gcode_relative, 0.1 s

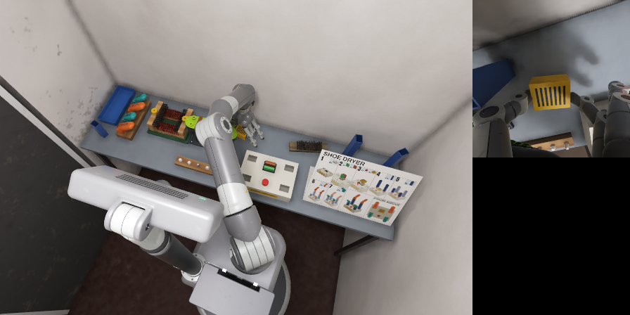R 651 274 69, -9 -1 -100, -24 -97 3, 64, tips 0 -45 175, 30 110 169, 0 42 178, -30 109 169. Base. Camera -91 -16 1368, 41 18 -90, 38 -92 -1

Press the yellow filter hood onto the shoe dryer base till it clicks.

G91 G1 X-0.2 Y0.0 Z27.9 A0.0 B0.0 C0.0 S49.1
M100 (index) 0.0 1.0 -0.2
M100 (ring) 0.0 -2.9 2.1
